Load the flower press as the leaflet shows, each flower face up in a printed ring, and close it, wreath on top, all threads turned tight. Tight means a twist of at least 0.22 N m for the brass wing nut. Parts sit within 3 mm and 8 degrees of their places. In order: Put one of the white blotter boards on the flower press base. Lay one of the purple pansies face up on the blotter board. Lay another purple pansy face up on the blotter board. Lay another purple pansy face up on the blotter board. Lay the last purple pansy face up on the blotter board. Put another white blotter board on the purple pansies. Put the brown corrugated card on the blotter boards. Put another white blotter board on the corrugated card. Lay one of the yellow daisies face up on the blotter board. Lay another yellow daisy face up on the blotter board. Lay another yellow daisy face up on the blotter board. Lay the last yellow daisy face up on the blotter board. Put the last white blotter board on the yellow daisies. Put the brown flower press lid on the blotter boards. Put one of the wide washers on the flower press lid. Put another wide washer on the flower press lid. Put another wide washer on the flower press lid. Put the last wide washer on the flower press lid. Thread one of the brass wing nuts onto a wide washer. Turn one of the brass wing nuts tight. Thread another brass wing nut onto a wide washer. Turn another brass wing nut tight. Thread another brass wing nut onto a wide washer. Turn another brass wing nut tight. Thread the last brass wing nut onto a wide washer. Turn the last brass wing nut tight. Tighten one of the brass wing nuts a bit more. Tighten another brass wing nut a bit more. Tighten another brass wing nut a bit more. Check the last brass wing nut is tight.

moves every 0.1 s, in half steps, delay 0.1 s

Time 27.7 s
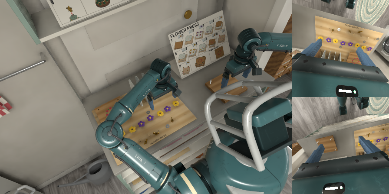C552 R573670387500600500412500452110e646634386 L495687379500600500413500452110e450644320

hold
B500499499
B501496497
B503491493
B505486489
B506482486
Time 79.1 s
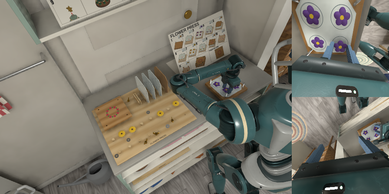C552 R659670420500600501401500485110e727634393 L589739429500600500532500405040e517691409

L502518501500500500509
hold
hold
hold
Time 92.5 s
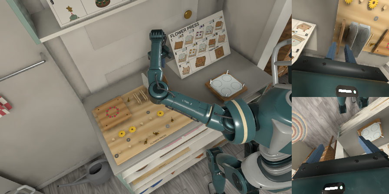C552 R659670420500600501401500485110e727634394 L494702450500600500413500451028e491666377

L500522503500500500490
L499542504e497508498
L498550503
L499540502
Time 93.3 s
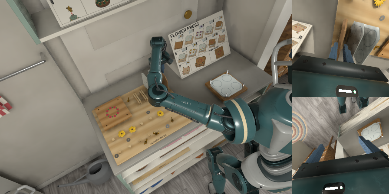C552 R659670420500600501401500485110e727634394 L494713450500600500413500451018e490669376

hold
hold
hold
L502500501
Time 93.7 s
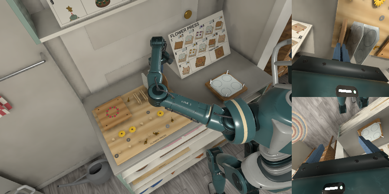C552 R659670420500600501401500485110e727634394 L494712450500600500413500451003e490669376

hold
hold
hold
L500478500
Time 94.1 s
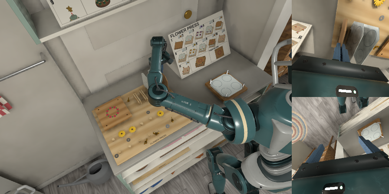C552 R659670420500600501401500485110e727634394 L494712450499600499413499451003e490669377

L500456500
L502446501
L510454497502500497500
L548476480510500483500
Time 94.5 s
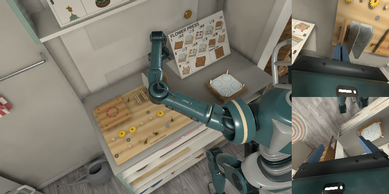C552 R659670420500600501401500485110e727634394 L494704451500600500413500451003e491666377

L588498462518500468500
L610508453521500461500
L614510451520500458500
L612510452520500458500
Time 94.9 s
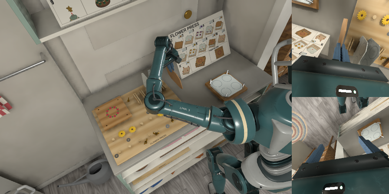C552 R659670420500600500401500485110e727634394 L513703443522597513416526453003e487670367

L612508452522500459500
L614506451522500459500
L611506451520500458500
L610506453520500458500
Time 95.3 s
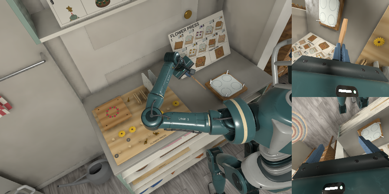C552 R659670420500600500401500485110e727634394 L538704433549583528428556460003e483676352

L609504457522500459500
L602510477516500470500
L595518501511500481500
Re500500500 L584526523505500489500e500492562
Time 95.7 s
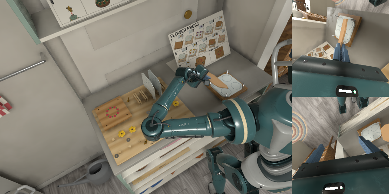C552 R659670420500600501401500485110e727634394 L560706426567564538444577469003e483680342

L576534534e507486583
L569536537
L560538533500500500500
L537524521
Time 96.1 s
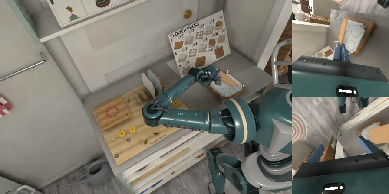C552 R659670420500600501401500485110e727634394 L577713433569561539447579470003e484678358

L514510508
L502502501
hold
hold
hold
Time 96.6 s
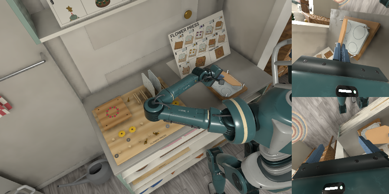C552 R659670420500600501401500485110e727634394 L580715435569561539447579470003e485678364

hold
L516510509499500502500
L528520515499502502500
L525524513
L514522508500500500517
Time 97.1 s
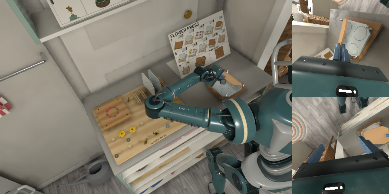C552 R659670420500600501401500485110e727634394 L583717437569561538446579470003e486678369

hold
L502502501
hold
L498504499
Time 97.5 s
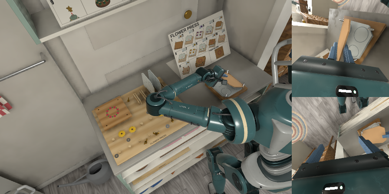C552 R659670420500600501401500485110e727634394 L585720438569561538446579470020e487679371

L489526495
L478548489
L476556488
L481556489
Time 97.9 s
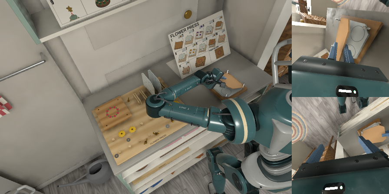C552 R659670420500600501401500485110e727634394 L583725436569561538446579470020e486681369

L487544494
L491534496
L486518492
L479506488
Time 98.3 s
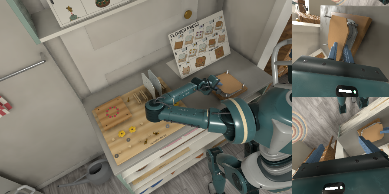C552 R659670420500600501401500485110e727634394 L580735435569561538446579470020e486684366

L478498487
L479498488
L486500492
hold
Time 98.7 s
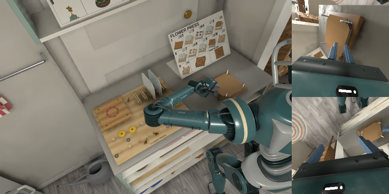C552 R659670420500600501401500485110e727634394 L575736432569561538446579470020e484684360

hold
hold
L500484500
L492466501499500502508
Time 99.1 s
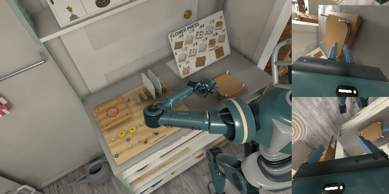C552 R659670420500600501401500485110e727634394 L574736432569561538446579470020e484684360

L450456504494500513500
L408456508489500522500
L388456509487500525500
L383454510483500527500
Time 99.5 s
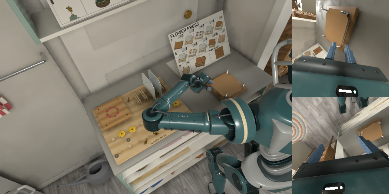C552 R659670420500600501401500485110e727634394 L564728432563569535440573467028e483682354

L385454509483500527500e501480491
L383456510485500528500e501482498
L381456509485500528500e503480507
L383456510485500528500
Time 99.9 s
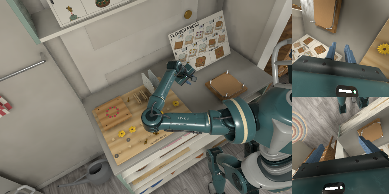C552 R659670420500600500401500485110e727634394 L535717435546585525426552458028e483678351

L384454511486500527500
L383454510485500528500
L381454509485500528500
L380452510485500528500
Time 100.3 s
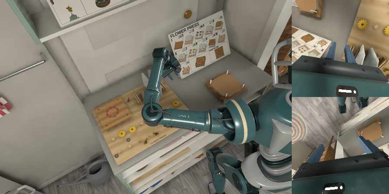C552 R659670420500600501401500485110e727634394 L510706436528595515417532454028e484674355

L383454510485500528500
L384456508485500528500
L391464508486500527500e518466544
L408482508487500525500e517472534
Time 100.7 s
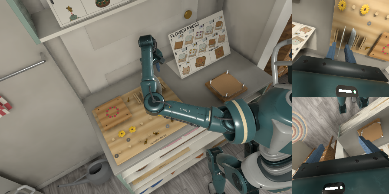C552 R659670420500600501401500485110e727634394 L485697438509599504413510452028e486669364

L442516505493500517500
L476546503
L490540500
L497518500
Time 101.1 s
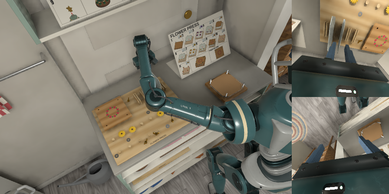C552 R659670420500600501401500485110e727635394 L475701439500600500413500452028e488667368

hold
hold
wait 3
L499522502500498500490
L498544503
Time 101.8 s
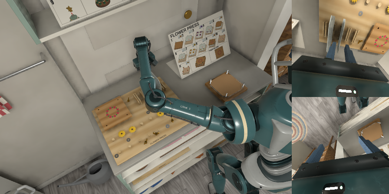C552 R659670420500600501401500485110e727634394 L474702439500600500413500451028e487668368

L499552502
L500544500
L500526500
hold
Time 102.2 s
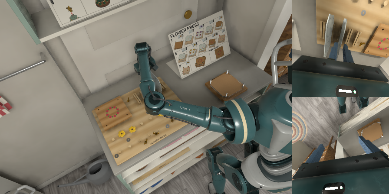C552 R659670420500600501401500485110e727634394 L474712439500600500413499451018e486671367

L500500500
L500500500500500500482
hold
hold
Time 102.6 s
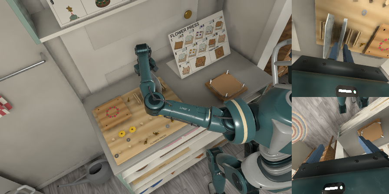C552 R659670420500600501401500485110e727634394 L474713439500600500413499451016e486671366

hold
hold
hold
L500478500
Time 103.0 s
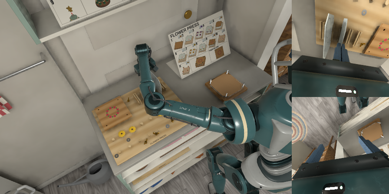C552 R659670420500600501401500485110e727634394 L474713439499600500413499451001e486671366

L500456500
L500448500
L506452492501500498500
L528470454502500497500
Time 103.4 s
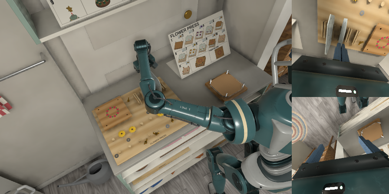C552 R659670420500600501401500485110e727634394 L474705439500600500413499451001e487669368

L550490408503500495500
L561500386502500494500
L566500387503500492500
L569502392503500492500
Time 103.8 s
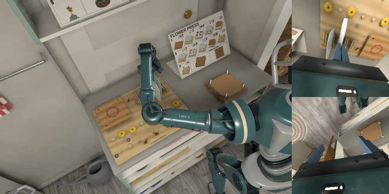C552 R659670420500600500401500485110e727634394 L483701423502600502413503451001e483673352

L573502400503500490500
L584504434506500482500
L599506472512500472500
L615508511518500464500
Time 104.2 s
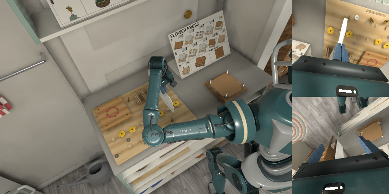C552 R659670420500600500401500485110e727634394 L497702405508600506413510451001e483681334

L627510536521500456500
L632508549524500453500
L631506554525500454500
L631506554525500454500
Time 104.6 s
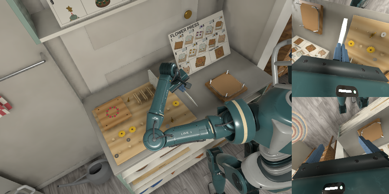C552 R659670420500600500401500485110e727634394 L526704410538590522422544456001e484682331

L627506553525500454500
L622508553522500459500
L618512555517500466500
Re499500502 L605522553509500480500e498474582
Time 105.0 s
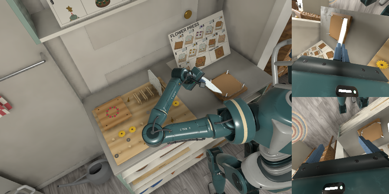C552 R659670420500600501401500485110e727634394 L553705421563569536440573467001e483680337

L593530549
L581534545503498500500
L571536538
L541522525
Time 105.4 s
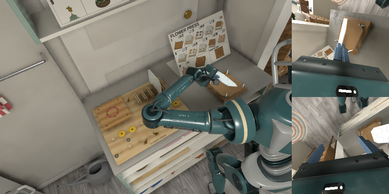C552 R659670420500600501401500485110e727634394 L574711432569562539446579470001e484674357

L517510510
L503502502
hold
hold
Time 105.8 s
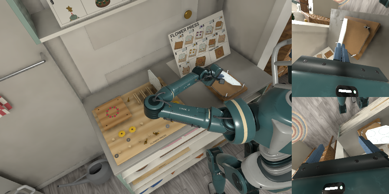C552 R659670420500600501401500485110e727635394 L580714435569561539447579470001e485673364

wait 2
L517512510
L532522518
L530526516
L517522510497500500519e509490526
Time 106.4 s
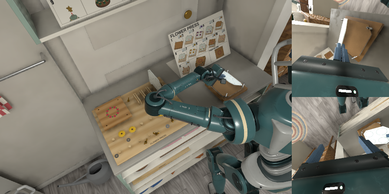C552 R659670420500600501401500485110e727635394 L583717437569561539447579470001e487672369

L508512503e505490513
L502502501500500500500e502498504
L500500500
L498504499
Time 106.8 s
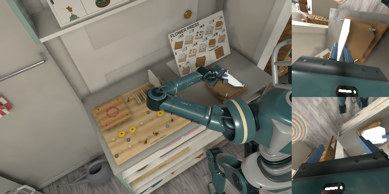C552 R659670420500600501401500485110e727634394 L586720438569562538446579469020e488671373

L489526495
L478548489
L476556488
L483554490
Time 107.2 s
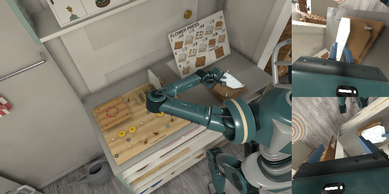C552 R659670420500600501401500485110e727634394 L583725437569562538446579469020e487674371

L487544494
L489532495
L486516492
L480504491
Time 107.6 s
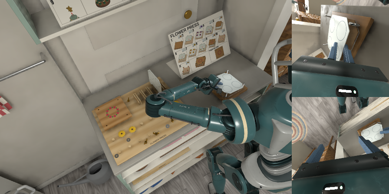C552 R659670420500600500401500485110e727634394 L580734435569562538446579469020e486678369

L476500488
L479500488
L487500491
hold
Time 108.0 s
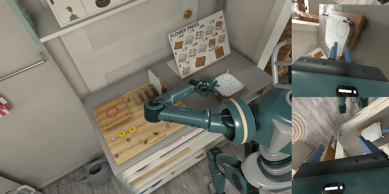C552 R659670420500600501401500485110e727634394 L576735433569562538446579470020e485680363

hold
hold
L500482500
L494468498497496500536
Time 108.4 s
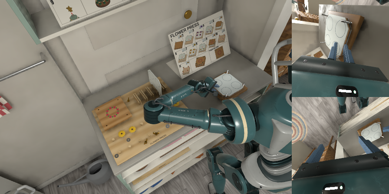C552 R659670420500600501401500485110e727634394 L575735432569562538446579469020e484680362

L463478493485476504500
L430498487470454508500
L417508483463444511500
L415510481460442511500
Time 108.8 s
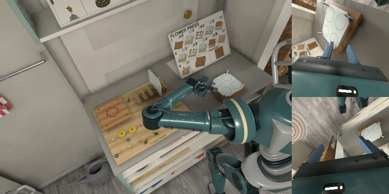C552 R659670420500600501401500485110e727634394 L565732430556571543453570446047e483679354

L415508481460444511500
L415508479462444512500
L413508477462442512500
L413508477460442511500
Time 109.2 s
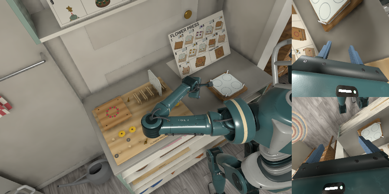C552 R659670420500600500401500485110e727634394 L546733426531586539480547414056e483679345

L414508476460442511500
L417506475460444511500
L415504474460444511500
L418506474460444511500e501488513
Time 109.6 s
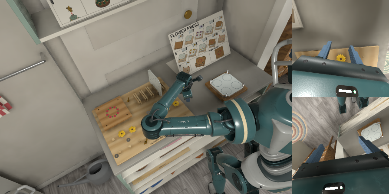C552 R659670420500600501401500485110e727634394 L527734420511597521518519404056e483679344

L431516476466450510500e502488514
L448522480474462509500
L469516488484480506500
L488506496493494503500
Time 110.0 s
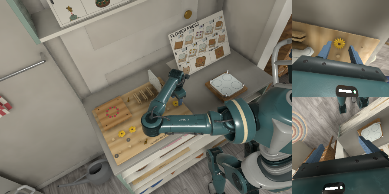C552 R659670420500600500401500485110e727634394 L514738415500600501548501412056e483678346

hold
hold
L502500501500500500500
hold
hold
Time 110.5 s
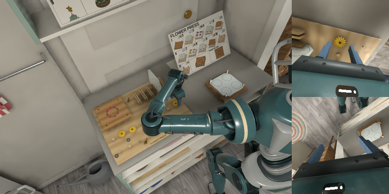C552 R659670420500600501401500485110e727634394 L513738415500600500549500413056e483677347

hold
L502514501500500500497
L500528503
L500532503503500500497
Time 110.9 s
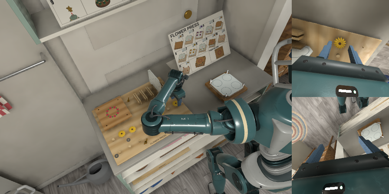C552 R659670420500600501401500485110e727634394 L513740416500600499549500413053e483678347

L502526501
L500514500
L500504500
hold
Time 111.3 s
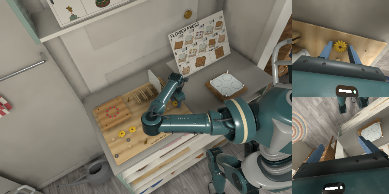C552 R659670420500600501401500485110e727634394 L513745416500600501549501413050e483678348

L500500500500500500497
L500500500500500500496
L500500500500500500497
hold
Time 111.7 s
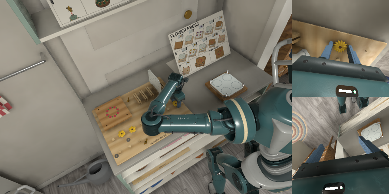C552 R659670420500600501401500485110e727634394 L513745416500600501549501413044e483678348

L500500500500500500497
hold
L500500500500500500497
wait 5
L500482500
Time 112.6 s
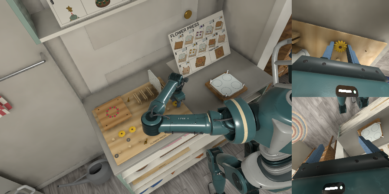C552 R659670420500600501401500485110e727634394 L513745416500600501549501413040e483678348

L508466503
L545468522
L586478541497500500500e512460587
L607482549
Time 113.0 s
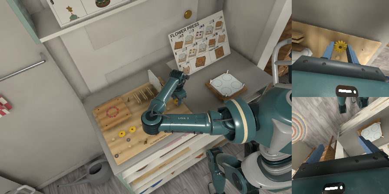C552 R659670420500600501401500485110e727634394 L517739418500600501549501413040e483677351

L606482551
L607484549
L609482550
L609482550e563472601
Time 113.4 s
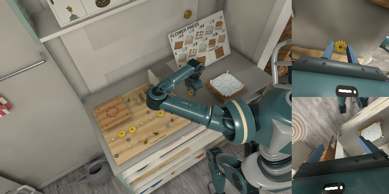C552 R659670420500600501401500485110e727635394 L541736429499600500549500413040e490668375

L607482549e570472594
L605482550e576478586
L606484551e581486580
L609482550e590486574
